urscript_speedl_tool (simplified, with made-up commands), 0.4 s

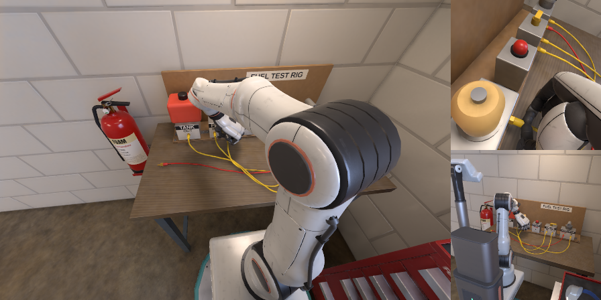R 6 510 555, -22 95 21, 98 21 5, 0, tips 23 58 154, 27 75 156, 9 64 90, -14 59 80, -31 59 72. Base. Camera 1408, 0 73 68, 100 0 0

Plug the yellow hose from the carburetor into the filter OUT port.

speedl(in_tool([0.011, -0.001, 0.002, 0.00, 0.00, 0.00]), a=5)
rq_move(254)
set_thumb([0.000, 0.000, 0.000])
set_index([0.000, 0.000, 0.000])
set_middle([0.000, 0.000, 0.000])
set_ring([0.000, 0.003, -0.001])
set_little([0.000, 0.000, 0.000])
set_base([-0.001, 0.000, 0.000])
